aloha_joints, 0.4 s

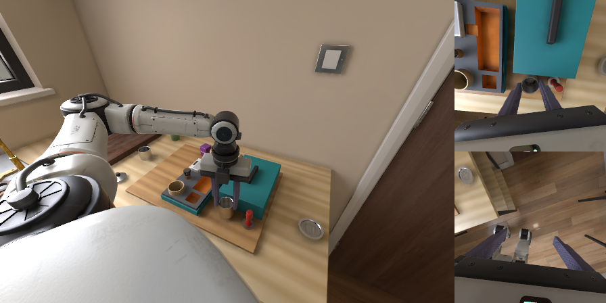R joints 114 45 -87 122 -64 98 -101, 336 -160 1002, 0 0 -100, 0 -100 0, 128. L joints 93 86 -97 126 88 -86 82, 331 370 834, 0 0 -100, 67 -74 0, 46. Torso joints 290. Base. Head 54 34. Camera 122 72 1277, 48 67 -57, 81 -58 0
[1.623, 1.504, -1.701, 2.206, 1.531, -1.504, 1.434, 0.36, 1.997, 0.788, -1.517, 2.126, -1.125, 1.708, -1.764, 1.00, 0.290, 0.000, 0.000, 0.000, 0.947, 0.601]

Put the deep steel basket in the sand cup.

[1.717, 1.563, -1.571, 2.201, 1.662, -1.687, 1.374, 0.30, 1.997, 0.787, -1.517, 2.126, -1.124, 1.708, -1.763, 1.00, 0.290, 0.000, 0.000, 0.000, 0.944, 0.601]
